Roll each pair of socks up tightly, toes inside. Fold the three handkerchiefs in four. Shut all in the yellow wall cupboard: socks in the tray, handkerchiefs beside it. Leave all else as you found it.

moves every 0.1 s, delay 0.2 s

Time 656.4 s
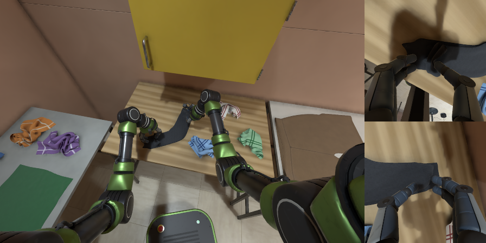C555 R510685394470579554538458582028t500477645i512522647m488522647e544643295 L455688357496600499594504533035t500527645i512475646m488474647e441649266 E491554

R509492460502494511500 L500499499
R503493459501494511500
R497494459501494512500
R492495457502494512500
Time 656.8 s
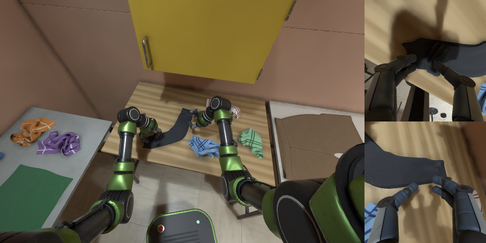C555 R513682382458573554538461584028t500477645i512522647m488522647e548649283 L455688357496600499594504533035t500527645i512475646m488474647e441649267 E491554

R488495456502494512500
R485495454502494512500
R483496453502494512500
R481497452502494512500
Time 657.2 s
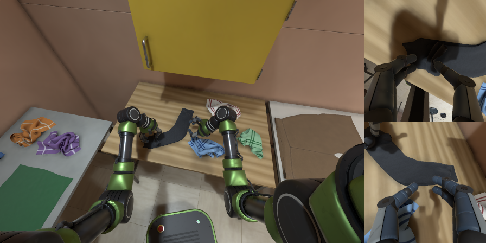C555 R510680368445566552537464585028t500477645i512522647m488522647e550652271 L455688357496600499594504533035t500527645i512475646m488474647e441649267 E491554

R480498451502494512500
R479498451502493512500
R479498452502493512500t500501500i500499500m500499500
R478499454502494512500
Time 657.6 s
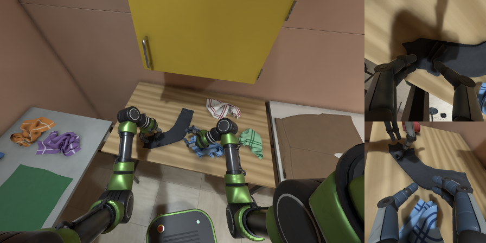C555 R504679353434556549536467587028t500477645i512522647m488522647e550654257 L455688357496600499594504533035t500527645i512475646m488474647e441649267 E491554

R476501456502494512500t500503500i500498500m500497500
R473504457501494511500t500503499i500497499m500497499
R471507459501495511500t500503500i500497500m500497500
R468509461501495510500t500502499i500498499
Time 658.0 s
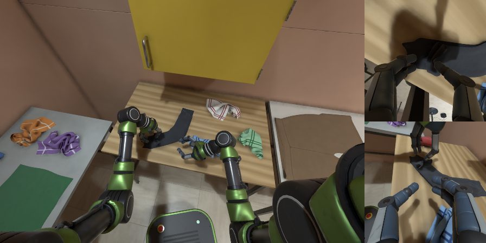C555 R496679338423546545534470589025t500479645i512520647m488520647e551654244 L455688357496600499594504533035t500527645i512475646m488474647e441649267 E491554

R467512463502495510500t500505499i500496499m500496499
R466513466502495509500t500500501i500499500m500499500
R467515468502495509500t500502500i500498500m500498500
R469516471501495509500t500501501i500499501
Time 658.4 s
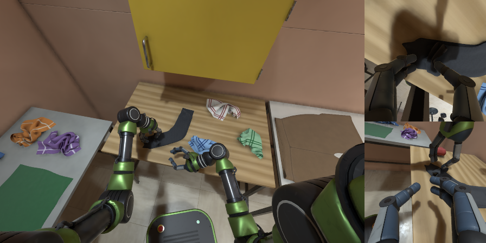C555 R485681325416536541533472590017t500483644i512517646m488517646e553653234 L455688357496600499594504533035t500527645i512475646m488474647e441649267 E491554

R471517474501496508500t500502499i500499500
R474519478501497507500t500506498i500496499m500495499
R475522481501497506500t500501500i500499500m500499500
R477524483501497505500t500504499i500497499m500497499
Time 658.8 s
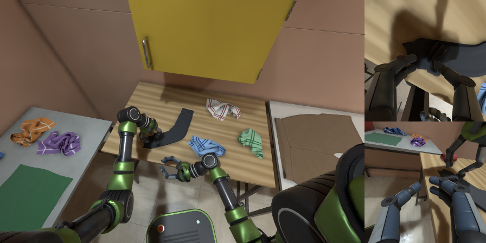C555 R475687316411527538531474591015t500484645i512516646m488516646e557653231 L455688357496600499594504533035t500527645i512475646m488474647e441649267 E491554

R479524486501497504500t500497502i500501501m500501501
R486518490t500498501
Rm500502501
hold
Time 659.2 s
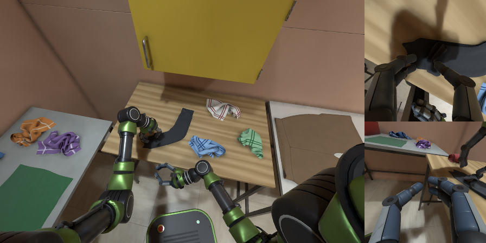C555 R467694311409521535530474592011t500486645i512514646m488514646e559653233 L455688357496600499594504533035t500527645i512475646m488474647e441649267 E491554

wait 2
L502499500500500499500t500502500i500498500m500498500
L504499501t500504500i500496500m500496500
L505499503501501498500i500496500
L506499503t500504500i500496500m500496500
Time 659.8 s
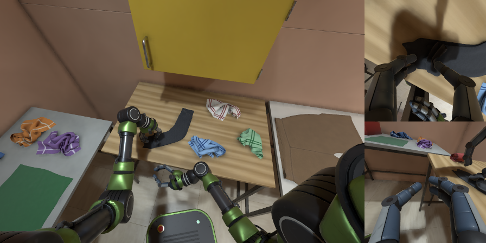C555 R466696310409521535529474592014t500484645i512515647m488515647e559653234 L455688357496600499594504533036t500527645i512474646m488474647e441649267 E491554

L506499503501501498500t500503500i500497500m500497500
L506498503501501498500t500504500i500496500m500496500
L506498503
L506499503501501499500
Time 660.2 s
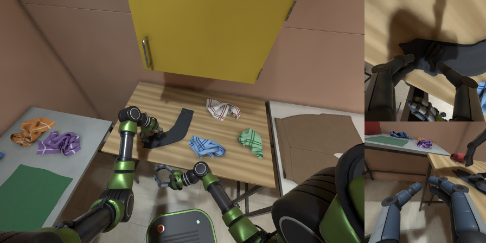C555 R466696310409521535529474592014t500484645i512515647m488515647e559653234 L457688358498600499595502532045t500532645i512470647m488470647e441648268 E491554

L506504502500501500500
L505510501500501502500i500499500m500499500
L505514501499500503500
L504515500499500503500i500500501m500501500
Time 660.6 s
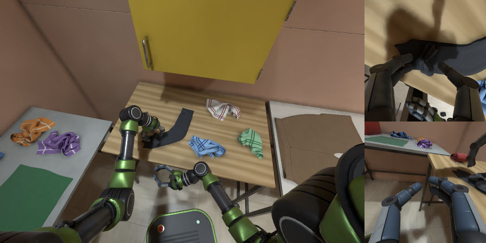C555 R466696310409521535529474592014t500484645i512515647m488515647e559653234 L459688360500600500595500531050t500534645i512467646m488467647e442648269 E491554

L504512500t500496500i500503500m500503500
L502509500500500499500t500498500i500502500m500502500
L501507499501500498500t500495499i500504499m500504499
L500506499501500497500t500502500i500499500m500498500
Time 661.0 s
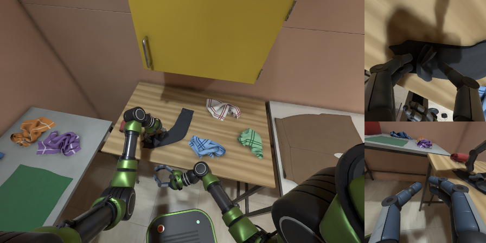C555 R466696310409521535529474592014t500484645i512515647m488515647e559653234 L460693360497600499595504531050t500534645i512467647m488468647e443648270 E491554

L499504499m500498500
L498502499t500505500i500496500m500495500
L497501498t500504500i500496500m500496500
L497500498t500504500i500496500m500496500
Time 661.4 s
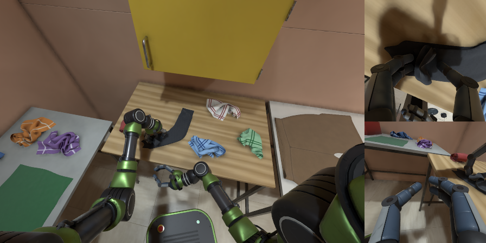C555 R466696310409521535529474592014t500484645i512515647m488515647e559653234 L461695360499600499595501531048t500533645i512468647m488468646e442648269 E491554

L497499498t500504500i500496500m500496500
L497499498t500504500i500496500m500496500
L496499498t500504500i500496500m500496500
L496500498t500504500i500496500m500496500
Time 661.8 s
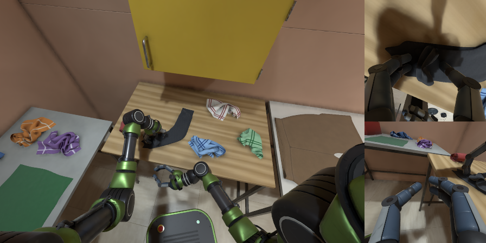C555 R466696310409521535529474592014t500484645i512515647m488515647e559653234 L460695360499600500595501531056t500537645i512464647m488464646e442648269 E491554

L496500498t500504500i500496500m500496500
L497500498t500504500i500496500m500496500
L497499498t500504500i500495500m500496500
L497499498m500496500
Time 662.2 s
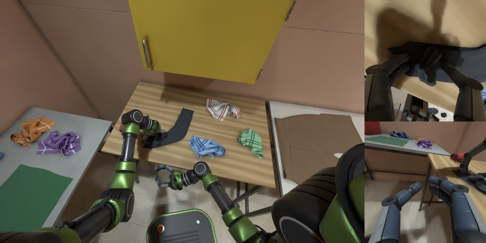C555 R466696310409521535529474592014t500484645i512515647m488515647e559653234 L459696359499600500595501531065t500542645i512460647m488459646e442648268 E491554

L497499498501500499500t500504500i500495500m500495500
L497500498t500504500
L497500498t500505500i500495500m500495500
L497500498m500497500
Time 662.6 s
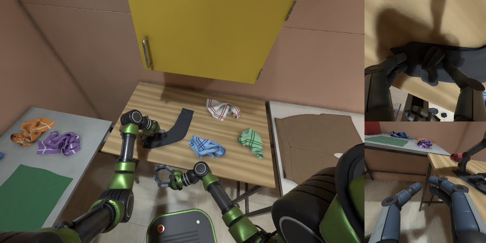C555 R466696310409521535529474592014t500484645i512515647m488515647e559653234 L458695359500600500595500531074t500546645i512455647m488455646e441649268 E491554

hold
Li500499500
L499499499
hold
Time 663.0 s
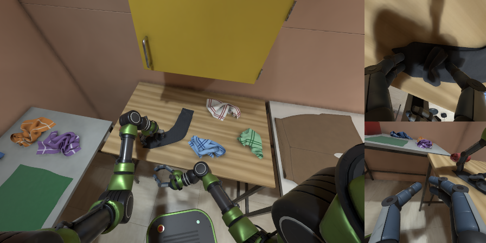C555 R466696310409521535529474592014t500484645i512515647m488515647e559653234 L457696359500600500595500531083t500550645i512450647m488451646e441649267 E491554

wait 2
L501494500499500501500
L503489500499500502500t500499500m500501500
L504484500499500503500t500495500i500503500m500503500
L504484500499500503500t500496500m500504500
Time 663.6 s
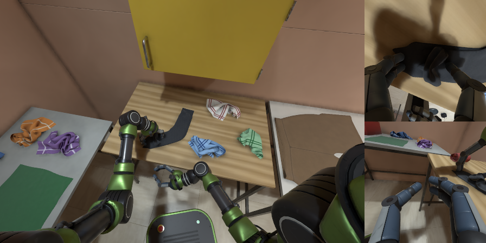C555 R466696310409521535529474592014t500484645i512515647m488515647e559653234 L456695359500600500595500531083t500551645i512450647m488451646e441649267 E491554

L504487501499500504500m500503500
L505492501499500504500t500493500i500506500m500506500
L506495501499500504500t500496500i500505500m500504500
L506497501499500503500i500502500m500502500
